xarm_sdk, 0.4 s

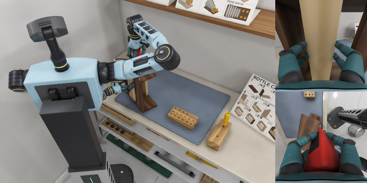R 272 -346 474, -2 3 -100, -76 65 3, 20, tips 20 -17 128, 19 19 130, -19 16 129, -19 -15 129. L 388 -279 189, 47 -88 0, -88 -47 0, 62, tips 18 38 130, 19 -40 131, -19 -40 131, -19 38 131. Base. Camera -820 -357 1291, 71 2 -71, -5 -100 -8
right.set_servo_cartesian([272.4, -346.1, 473.5, 178.1, 0.9, -130.3])
right.set_gripper_position(149)
right.move_thumb(20.1, -16.6, 127.9)
right.move_index(18.6, 19.2, 129.8)
right.move_middle(-18.6, 16.2, 129.4)
right.move_ring(-18.6, -14.8, 128.8)
left.set_servo_cartesian([387.8, -278.9, 189.4, -68.5, -89.9, -173.3])
left.set_gripper_position(475)
left.move_thumb(18.5, 38.4, 130.1)
left.move_index(18.6, -40.2, 130.9)
left.move_middle(-18.6, -40.2, 131.2)
left.move_ring(-18.6, 38.5, 131.0)
base.move(0.0, 0.0, 0.0)

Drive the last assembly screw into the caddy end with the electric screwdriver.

right.set_servo_cartesian([272.9, -346.2, 463.6, 177.9, 0.8, -130.7])
right.set_gripper_position(35)
right.move_thumb(18.4, 13.8, 110.6)
right.move_index(20.6, -26.8, 94.8)
right.move_middle(-18.6, -27.6, 95.5)
right.move_ring(-18.6, 27.2, 95.8)
left.set_servo_cartesian([388.6, -278.8, 188.9, -49.7, -89.6, -191.5])
left.set_gripper_position(365)
left.move_thumb(18.3, 0.4, 117.5)
left.move_index(16.6, 16.8, 103.9)
left.move_middle(-20.6, 16.9, 105.2)
left.move_ring(-20.6, -17.5, 104.0)
base.move(-0.1, -0.1, 0.0)
